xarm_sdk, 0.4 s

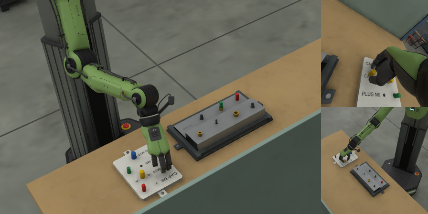R 574 -424 37, 0 0 -100, 71 -70 0, 23, tips 15 28 124, 24 66 125, 6 65 125, -10 40 66. Base. Camera 1246 -1347 1271, -44 61 -66, 85 52 -8
arm.set_servo_cartesian([573.8, -423.9, 36.9, -180.0, 0.0, 45.6])
arm.set_gripper_position(201)
arm.move_thumb(15.0, 27.9, 124.1)
arm.move_index(23.7, 65.5, 125.1)
arm.move_middle(6.3, 65.5, 125.3)
arm.move_ring(-9.9, 40.4, 66.0)
base.move(0.0, 0.0, 0.0)

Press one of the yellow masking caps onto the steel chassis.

arm.set_servo_cartesian([573.9, -424.1, 36.6, -180.0, 0.0, 45.5])
arm.set_gripper_position(125)
arm.move_thumb(15.0, 31.7, 124.1)
arm.move_index(23.7, 62.0, 125.1)
arm.move_middle(6.3, 60.1, 125.3)
arm.move_ring(-9.9, 40.4, 65.9)
